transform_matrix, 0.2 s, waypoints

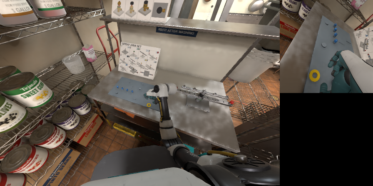R 491 -150 925, 0 0 -100, 71 71 0, 27, tips 16 18 107, 16 76 108, 6 44 74, -10 40 66, -22 39 60. Base. Camera 71 -13 1525, 65 -8 -75, -13 -99 0
matrix: -0.705 0.709 -0.001 0.491 0.709 0.705 0.000 -0.150 0.001 -0.001 -1.000 0.925; gripper: 0.027; thumb: 0.016 0.018 0.107; index: 0.016 0.076 0.108; middle: 0.006 0.044 0.074; ring: -0.010 0.040 0.066; little: -0.022 0.039 0.060
base: 0.000 0.000 0.000

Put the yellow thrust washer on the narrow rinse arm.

matrix: -0.705 0.710 -0.002 0.489 0.710 0.705 -0.001 -0.148 0.001 -0.002 -1.000 0.919; gripper: 0.028; thumb: 0.016 0.017 0.107
